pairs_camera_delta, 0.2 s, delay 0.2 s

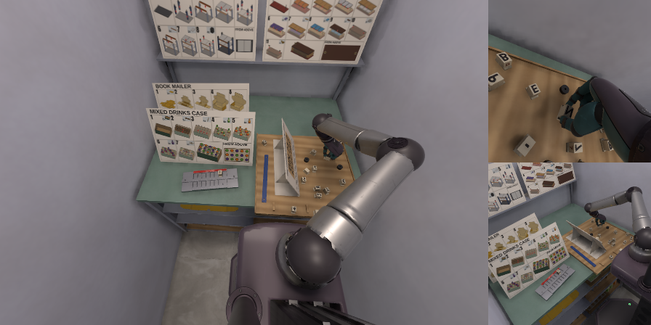R 448 -34 931, 0 54 84, 90 37 -24, 9, tips 15 29 124, 15 63 125, 7 44 64, -10 41 57, -21 41 52. Base. Head 3 57. Camera 843, 0 -54 -84

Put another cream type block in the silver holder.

position x=-5 y=-4 z=-6 rotation rx=-0.1 ry=-1.4 rz=-2.1 grip=-9 thumb thumb_x=+2 thumb_y=+18 thumb_z=-6 index index_x=+3 index_y=-18 index_z=-6 middle middle_x=+0 middle_y=+1 middle_z=-1 ring ring_x=+0 ring_y=+0 ring_z=-1 little little_x=+0 little_y=+0 little_z=+0 | base forward=+0 left=+0 turn_left=+0.0
